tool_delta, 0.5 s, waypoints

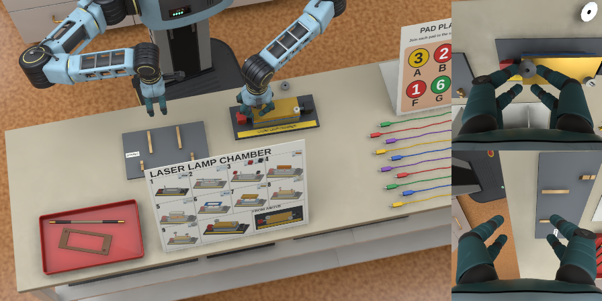R -220 1688 868, 0 100 0, 16 0 -99, 70, tips 19 -43 131, 19 43 131, -19 43 131, -19 -43 131. L 66 1734 859, 0 100 0, 99 0 15, 23, tips 18 20 130, 19 -19 131, -19 -15 130, -19 14 130. Base. Camera 2625, -1 92 39, 100 1 0

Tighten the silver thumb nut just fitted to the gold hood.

R500500500500500500500t500500500i500500500m500500500r500499500 L514483500500500647483t500484494i500526489m500519491r500482492 B500500500
